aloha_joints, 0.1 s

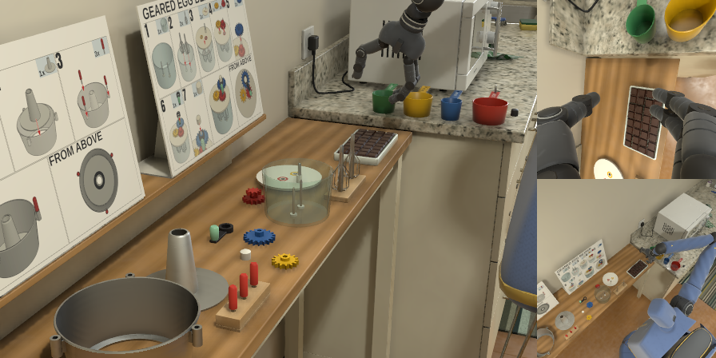R joints 147 63 -128 139 -81 -4 -28, 613 -410 149, 47 -16 -87, -88 -16 -45, 85, tips 0 -56 177, 15 52 178, -15 52 177. Torso joints 555. Base. Camera -71 1385 638, 45 -81 -36, -87 -48 0
[2.559, 1.101, -2.234, 2.423, -1.421, -0.070, -0.481, 0.56, 0.000, -0.056, 0.177, 0.015, 0.052, 0.178, -0.015, 0.052, 0.177, 0.555, 0.000, 0.000, 0.000]

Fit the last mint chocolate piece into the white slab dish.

[2.582, 1.099, -2.246, 2.462, -1.420, -0.189, -0.443, 0.56, 0.000, -0.055, 0.176, 0.015, 0.053, 0.178, -0.015, 0.053, 0.178, 0.555, 0.000, 0.000, 0.000]
